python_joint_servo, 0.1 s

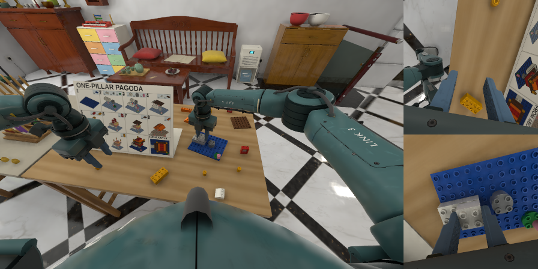R joints 85 7 -102 62 -88 77 -98, 540 -16 49, 0 0 -100, -45 -89 0, 31. L joints 105 74 -106 125 -89 86 -52, 361 308 147, 1 0 -100, 98 -21 1, 39. Torso joints 319. Base. Head -1 46. Camera 109 -2 508, 69 -2 -72, -3 -100 0
right.servo_j([1.488, 0.118, -1.778, 1.085, -1.543, 1.340, -1.706])
right.gripper.move(0.031)
left.servo_j([1.824, 1.297, -1.851, 2.174, -1.545, 1.499, -0.911])
left.gripper.move(0.039)
torso.move(0.319)
base.move(0.000, 0.000, 0.000)
head.move(-0.026, 0.804)

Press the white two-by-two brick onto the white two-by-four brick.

right.servo_j([1.475, 0.112, -1.783, 1.071, -1.547, 1.330, -1.712])
right.gripper.move(0.000)
left.servo_j([1.824, 1.295, -1.852, 2.171, -1.545, 1.499, -0.913])
